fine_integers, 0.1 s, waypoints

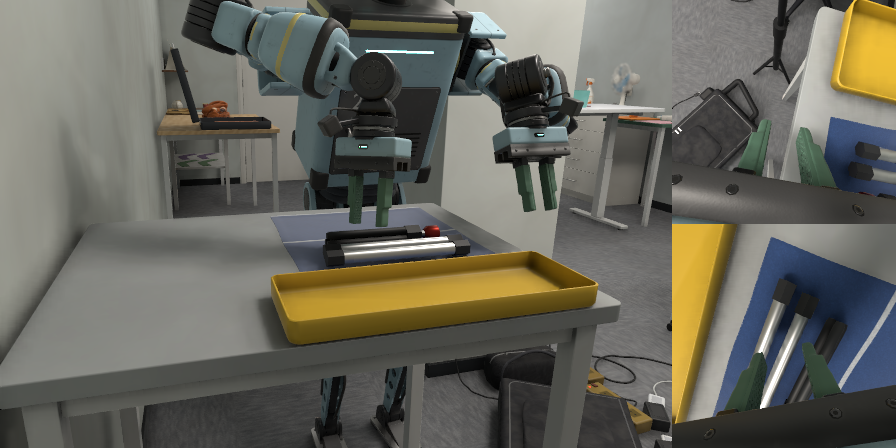R 570 -244 63, 16 -10 -98, -85 -52 -8, 40. L 620 33 78, 41 -2 -91, -5 -100 0, 29. Base. Camera 1275 -542 275, -91 31 -28, 33 95 1
56964,-24417,6338,27130,-15358,2977,4001,62047,3316,7794,30589,-754,6491,2922,0,0,0

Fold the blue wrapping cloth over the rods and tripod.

57892,-25897,6242,28145,-13154,3569,4001,62505,1132,7577,30571,-759,6524,2922,-11,-20,0
